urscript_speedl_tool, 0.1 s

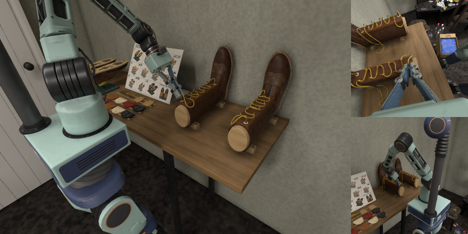R -18 359 747, 46 80 -38, -66 3 -75, 6. Base. Camera 534, -4 54 84, 100 8 0

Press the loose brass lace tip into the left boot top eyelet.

speedl(in_tool([-0.007, 0.001, 0.003, 0.00, 0.00, 0.00]), a=5)
rq_move(255)
set_base([0.000, 0.000, 0.00])
